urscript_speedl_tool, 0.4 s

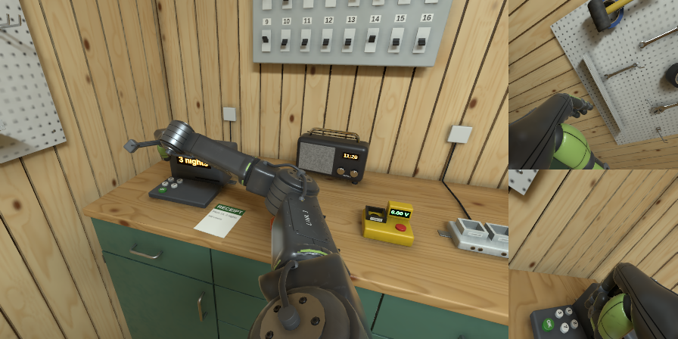R -277 314 727, -23 87 44, -41 -49 77, 0, tips 21 44 80, 17 47 124, 6 43 75, -10 41 66, -22 38 60. L -378 116 14, -10 -12 99, 96 -26 6, 96, tips 15 12 123, 21 -106 124, 4 -106 125, -13 -107 122, -28 -104 102. Camera 1365, 0 44 90, 100 0 0

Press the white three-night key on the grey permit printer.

speedl(in_tool([0.000, -0.007, -0.017, 0.00, 0.00, 0.00]), a=5) # right
rq_move(255) # right
set_thumb([0.000, 0.000, 0.000]) # right
set_index([0.000, 0.000, 0.000]) # right
set_middle([0.000, 0.000, 0.000]) # right
set_ring([0.000, 0.000, 0.000]) # right
set_little([0.000, 0.000, 0.000]) # right
speedl(in_tool([0.000, 0.000, 0.000, 0.00, 0.00, 0.00]), a=5) # left
rq_move(0) # left
set_thumb([0.000, 0.000, 0.000]) # left
set_index([0.000, 0.000, 0.000]) # left
set_middle([0.000, 0.000, 0.000]) # left
set_ring([0.000, 0.000, 0.000]) # left
set_little([0.000, 0.000, 0.000]) # left
